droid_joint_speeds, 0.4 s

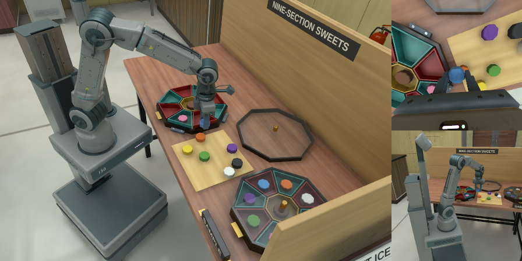R joints -20 15 18 104 -5 62 -11, 432 267 79, 1 1 -100, 78 -62 0, 39. Torso joints 325. Base. Camera 914 -368 790, -46 56 -69, 75 66 3

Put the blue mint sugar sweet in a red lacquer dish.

[-0.29, -0.17, 0.19, 0.23, 0.02, -0.05, 0.32, 0.65, 0.000, 0.000, 0.000, 0.000]
